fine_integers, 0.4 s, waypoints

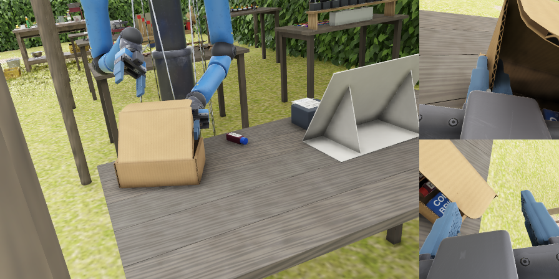R 434 -38 268, 83 11 -54, 52 -51 69, 76. L 517 152 124, 99 6 -14, 7 -100 6, 6. Base. Camera 1539 328 536, -91 -11 -39, -8 99 -11
43414,-3825,26793,21023,12842,12247,7608,51719,15226,12370,23648,1439,20608,647,0,0,0

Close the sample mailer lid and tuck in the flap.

47650,4280,26715,17964,17153,7546,7608,51767,15252,12336,23630,1449,20621,0,9,1,0
